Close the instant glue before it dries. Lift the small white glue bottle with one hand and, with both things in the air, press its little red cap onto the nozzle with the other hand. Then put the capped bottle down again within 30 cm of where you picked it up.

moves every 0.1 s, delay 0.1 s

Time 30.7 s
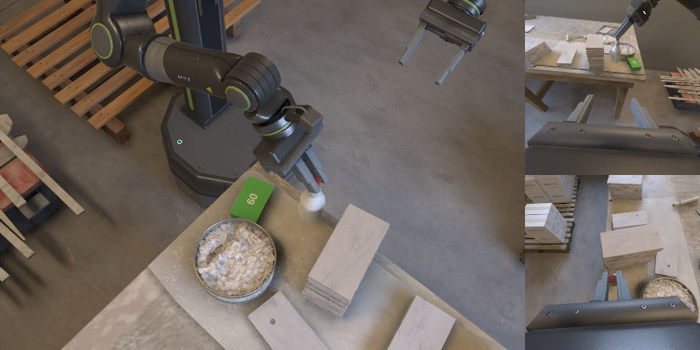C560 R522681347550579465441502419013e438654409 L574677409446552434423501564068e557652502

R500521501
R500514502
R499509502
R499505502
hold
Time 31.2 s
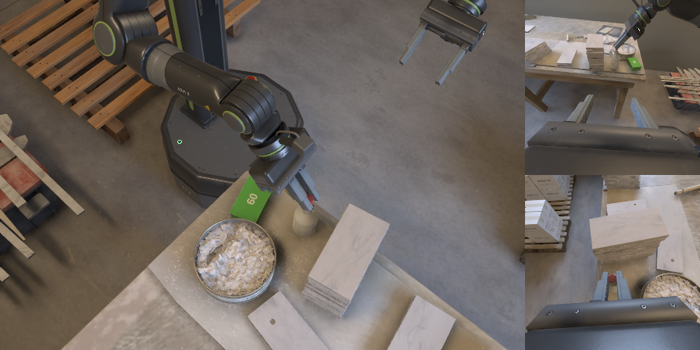C560 R522692346550579465441501420013e438656413 L574678409446552434423501564068e557652502

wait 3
R500499501 L500500502
hold
hold
L500499502
hold
hold
R500500502500500500528
hold
hold
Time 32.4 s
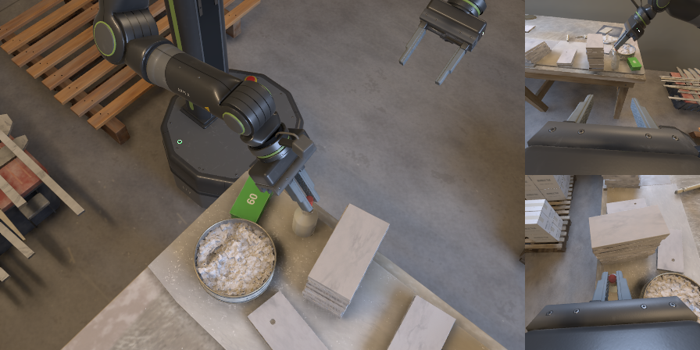C560 R522692346550579465441501419013e438657413 L574678409446552434423501564068e557652502

hold
hold
R500498501
R498494503
R494487506
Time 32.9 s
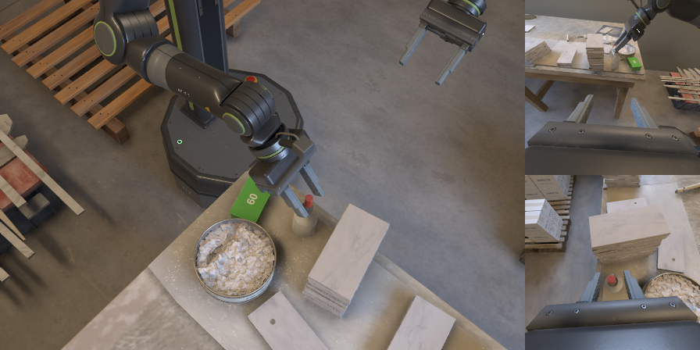C560 R522693346550579465441502419041e438657413 L574678409446552434423501564068e557652502

R489479509
R486471510
R485466512
R485463512
R486463511
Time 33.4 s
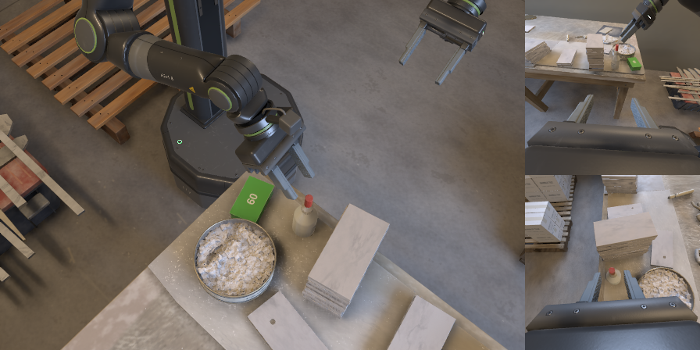C560 R516680350550579465441501420041e430654411 L574678409446552434423501564068e557652502

R488465510
R491471509
R493479507
R496487504
hold
